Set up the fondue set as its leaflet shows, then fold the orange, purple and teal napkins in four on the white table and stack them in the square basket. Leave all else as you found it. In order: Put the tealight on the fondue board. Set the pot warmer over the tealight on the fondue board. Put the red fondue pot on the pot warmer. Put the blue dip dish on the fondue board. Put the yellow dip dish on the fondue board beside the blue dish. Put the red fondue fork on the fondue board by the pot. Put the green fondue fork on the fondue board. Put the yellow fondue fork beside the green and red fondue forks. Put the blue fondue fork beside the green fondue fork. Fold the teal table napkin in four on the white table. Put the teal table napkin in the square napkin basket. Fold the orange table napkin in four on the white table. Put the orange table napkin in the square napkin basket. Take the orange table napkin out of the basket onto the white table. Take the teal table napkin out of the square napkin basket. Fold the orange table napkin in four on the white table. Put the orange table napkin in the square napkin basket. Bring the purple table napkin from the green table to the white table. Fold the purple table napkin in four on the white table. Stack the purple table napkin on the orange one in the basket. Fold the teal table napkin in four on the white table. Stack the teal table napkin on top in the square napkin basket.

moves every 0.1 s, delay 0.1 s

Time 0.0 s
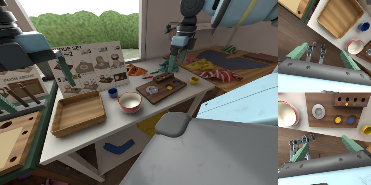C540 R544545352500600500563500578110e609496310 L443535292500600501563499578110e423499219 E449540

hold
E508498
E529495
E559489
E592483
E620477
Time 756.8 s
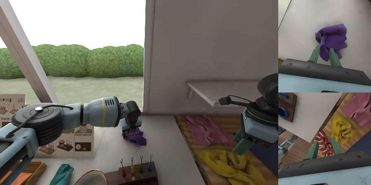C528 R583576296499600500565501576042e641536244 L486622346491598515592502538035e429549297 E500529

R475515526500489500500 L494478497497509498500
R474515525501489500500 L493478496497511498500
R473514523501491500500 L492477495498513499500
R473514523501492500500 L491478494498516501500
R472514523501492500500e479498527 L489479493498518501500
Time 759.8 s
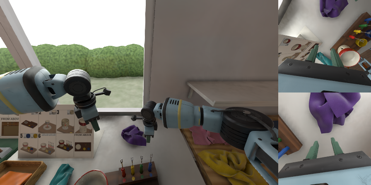C528 R513625337500600503503497600042e578552296 L452579322500600510554508417042e387529277 E500529

R493517499500498500500
R494517499501497500500
R494517499501497500500
R495517500500497500500
R498518500e494507499
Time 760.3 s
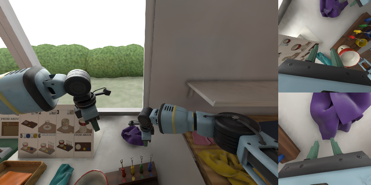C528 R510634336500600503499497600039e574558296 L452579322500600510554508417042e387529277 E500529

R499517500500498500500
R500513500
R500509500
R500504500
hold
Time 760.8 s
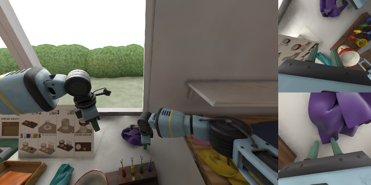C528 R509641337500600503496497600039e571562296 L452579322500600510554508417042e387529277 E500529

hold
R500503500500500500493
hold
hold
hold
R501502500500501500493
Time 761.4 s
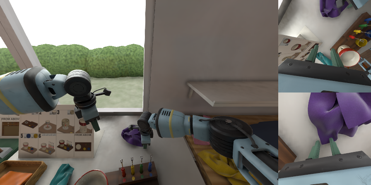C528 R509641337500600503496497600032e571562296 L452579322500600510554508417042e387529277 E500529

hold
hold
hold
R501502500499500500494
hold
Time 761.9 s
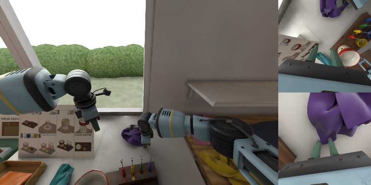C528 R509641337500600504497496600020e572562296 L452579322500600510554508417042e387529277 E500529

hold
R501503499500500499500
R501503499500500499493
hold
hold
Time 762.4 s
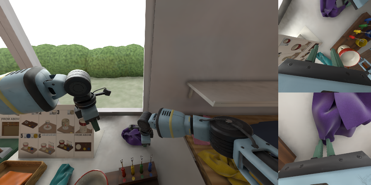C528 R509641337500600504497496600012e572562296 L452579322500600510554508417042e387529277 E500529

hold
R500503499499500500494
R500503499499500500494
R501503499499500500495
hold
hold
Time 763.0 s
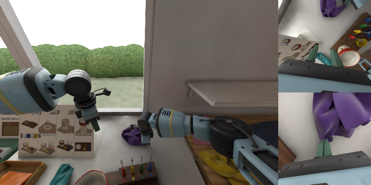C528 R509641337499600503497497600002e572562296 L452579322500600510554508417042e387529277 E500529

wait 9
R500494499500500499500
R500484501500501499500
R499472503501502500500
R498466503501502500500
R498463504502501500500e503477502
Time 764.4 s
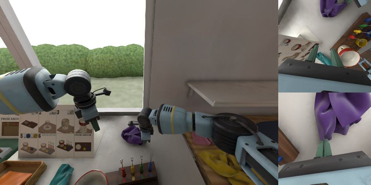C528 R509632337500600504498496600002e573558296 L452579322500600510554508417042e387529277 E500529

R498464504502501500500e502477502
R499464505502501500500e502478501
R500464505503500500500
R500463506504500500500
R501464506504500500500
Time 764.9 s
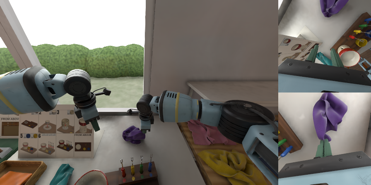C528 R508612340500600510500490600002e574547296 L452579322500600510554508417042e387529277 E500529

R501464507504500500500
R501464506504500500500
R501464506504500500500e500478498
R502464506504500500500
R503464505504500500500
